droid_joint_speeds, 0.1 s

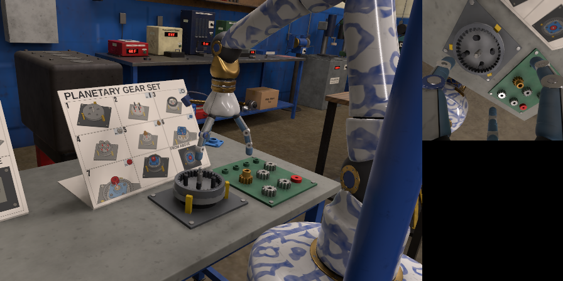R joints 12 14 28 111 -8 57 84, 451 83 138, -1 0 -100, 43 -90 0, 142, tips 0 -80 147, 69 40 147, -69 40 146. Torso joints 505. Base. Camera -263 500 444, 83 -46 -33, -46 -89 7

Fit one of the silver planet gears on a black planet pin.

[0.03, -0.03, 0.00, 0.02, 0.03, -0.01, -0.04, 0.00, 0.000, 0.000, 0.000, 0.000, 0.000, 0.000, 0.000, 0.000, 0.000, 0.000, 0.040, -0.227, 0.00]
